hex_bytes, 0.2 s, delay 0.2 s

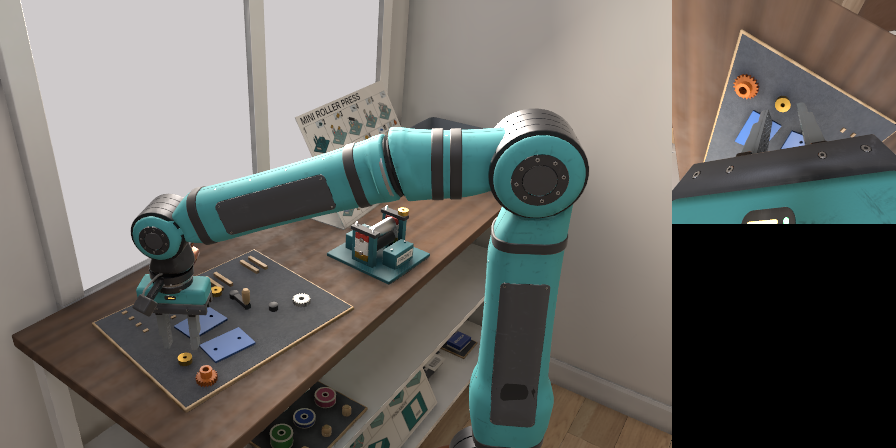R -256 679 832, 0 100 0, -100 0 5, 37. Camera 740, 1 47 88, 100 -2 0

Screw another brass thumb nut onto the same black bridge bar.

7F37F685B800800800AAB
